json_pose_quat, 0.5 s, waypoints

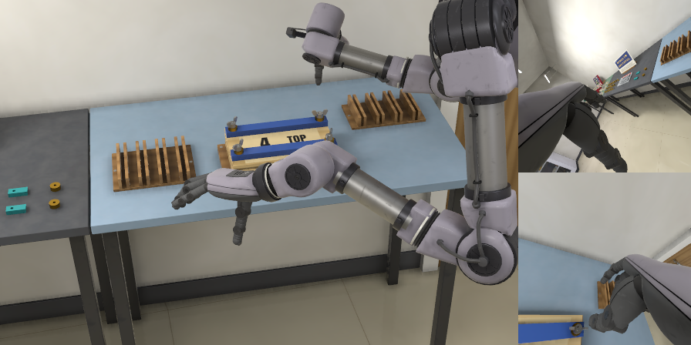R 455 -392 208, 8 -1 -100, 8 -100 1, 38, tips 15 10 124, 24 84 126, 5 43 74, -11 40 66, -27 38 59. L 432 342 310, 41 22 -89, -91 21 -36, 96, tips 15 12 123, 26 -105 124, 5 -106 125, -16 -106 122, -40 -102 103. Base. Camera -85 1400 1264, 30 -75 -59, -94 -35 -3
{"right": {"position": [0.455, -0.392, 0.208], "rotation": [0.005, 0.998, 0.041, 0.038], "gripper": 0.038, "thumb": [0.015, 0.010, 0.124], "index": [0.024, 0.084, 0.126], "middle": [0.005, 0.043, 0.074], "ring": [-0.011, 0.040, 0.066], "little": [-0.027, 0.038, 0.059]}, "left": {"position": [0.432, 0.342, 0.310], "rotation": [0.234, -0.626, 0.743, -0.046], "gripper": 0.096, "thumb": [0.015, 0.012, 0.123], "index": [0.026, -0.105, 0.124], "middle": [0.005, -0.106, 0.125], "ring": [-0.016, -0.106, 0.122], "little": [-0.040, -0.102, 0.103]}, "base": [0.000, 0.000, 0.000]}

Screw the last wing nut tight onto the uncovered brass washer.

{"right": {"position": [0.448, -0.383, 0.261], "rotation": [0.091, 0.890, 0.443, 0.050], "gripper": 0.054, "thumb": [0.015, -0.001, 0.124], "index": [0.025, 0.093, 0.126], "ring": [-0.011, 0.040, 0.065]}, "left": {"rotation": [0.235, -0.626, 0.743, -0.046]}}
